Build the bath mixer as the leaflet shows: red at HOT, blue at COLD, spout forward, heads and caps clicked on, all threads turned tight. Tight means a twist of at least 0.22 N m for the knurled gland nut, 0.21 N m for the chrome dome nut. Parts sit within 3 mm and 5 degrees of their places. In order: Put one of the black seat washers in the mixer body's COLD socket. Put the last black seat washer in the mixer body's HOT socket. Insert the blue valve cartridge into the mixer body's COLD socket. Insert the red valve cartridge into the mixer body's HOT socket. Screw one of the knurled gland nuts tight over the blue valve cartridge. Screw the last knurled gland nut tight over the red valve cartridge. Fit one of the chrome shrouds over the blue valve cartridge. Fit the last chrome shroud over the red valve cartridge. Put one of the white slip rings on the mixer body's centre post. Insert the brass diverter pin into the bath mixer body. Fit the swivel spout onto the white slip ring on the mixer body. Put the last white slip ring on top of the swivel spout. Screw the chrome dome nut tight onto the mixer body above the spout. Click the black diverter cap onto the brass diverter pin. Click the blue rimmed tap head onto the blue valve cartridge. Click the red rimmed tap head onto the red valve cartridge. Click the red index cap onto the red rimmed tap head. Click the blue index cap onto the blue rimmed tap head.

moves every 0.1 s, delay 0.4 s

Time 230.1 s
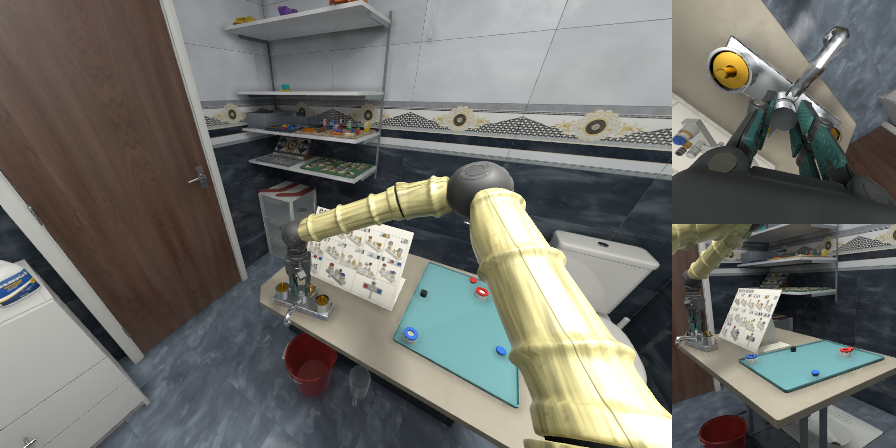C531 R469652392500600500400500510029e571543355

R500500501500551500500e488484495
R500500501499551500500
R500500501499551501500
R500500501500551500500e484482493
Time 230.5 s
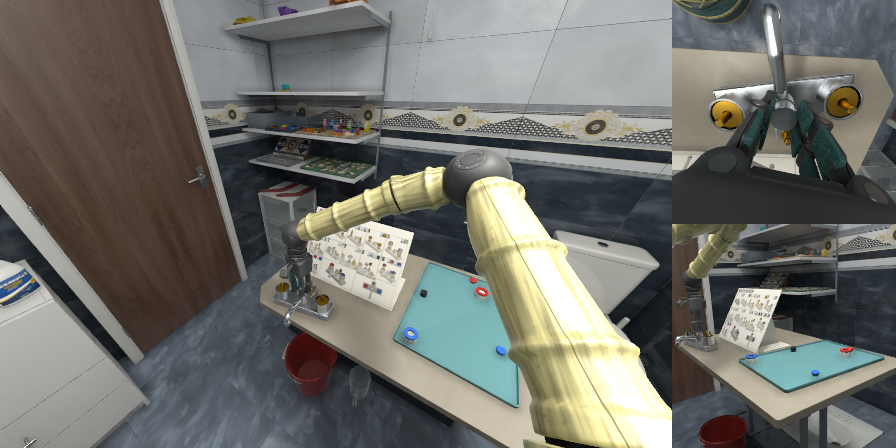C531 R469652392500600500435500576029e567537354

R499500501500551500500
R499500501499550500500
R499500501499550500500e479482491
R500500501499551500500
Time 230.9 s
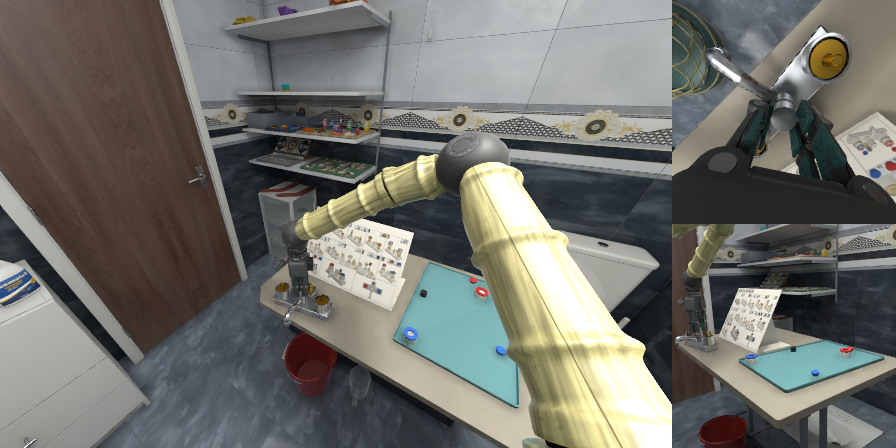C531 R469652392500600500506500600029e560529351

R500500501500547500500e479484490
R500500501500541500500
R499500501500531500500
R500500501500522500500
